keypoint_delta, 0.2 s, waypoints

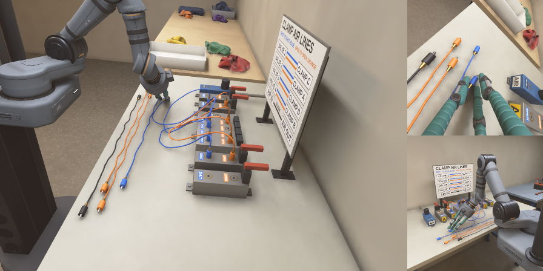R -122 519 1089, 16 71 69, 18 -70 69, 28. Base. Camera 1362, 5 54 84, 100 -10 0

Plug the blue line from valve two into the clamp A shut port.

R499502500507480518496519480 B500500500
